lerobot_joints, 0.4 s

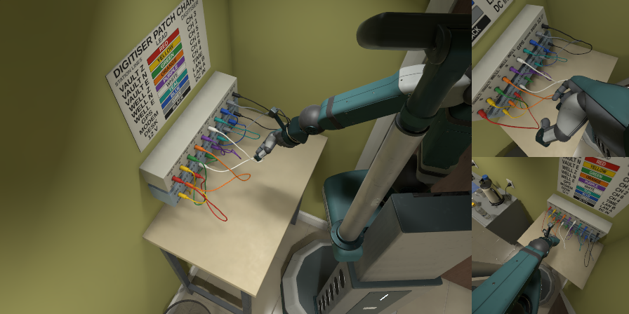R joints -71 -9 139 17 109, 174 413 1152, -35 74 -57, 75 -14 -64, 28, tips 16 17 107, 16 77 108, 6 44 74. Torso joints 713. Base. Camera -418 452 2004, 57 2 -82, -3 -100 -4
{"j1.pos": -71.0, "j2.pos": -8.5, "j3.pos": 138.8, "j4.pos": 17.3, "j5.pos": 108.7, "grip.pos": 29, "thumb_x.pos": 15.7, "thumb_y.pos": 17.5, "thumb_z.pos": 107.1, "index_x.pos": 16.2, "index_y.pos": 77.2, "index_z.pos": 107.6, "middle_x.pos": 5.9, "middle_y.pos": 43.7, "middle_z.pos": 74.4, "t1.pos": 712.6, "forward.pos": 0.0, "left.pos": 0.0, "turn_left.pos": 0.0}

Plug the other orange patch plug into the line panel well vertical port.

{"j1.pos": -71.1, "j2.pos": -13.6, "j3.pos": 139.2, "j4.pos": 25.7, "j5.pos": 91.9, "grip.pos": 29, "thumb_x.pos": 15.5, "thumb_y.pos": 17.7, "thumb_z.pos": 107.3, "index_x.pos": 15.8, "index_y.pos": 77.0, "index_z.pos": 107.5, "middle_x.pos": 5.9, "middle_y.pos": 43.5, "middle_z.pos": 74.2, "t1.pos": 712.6, "forward.pos": 0.0, "left.pos": 0.0, "turn_left.pos": 0.0}
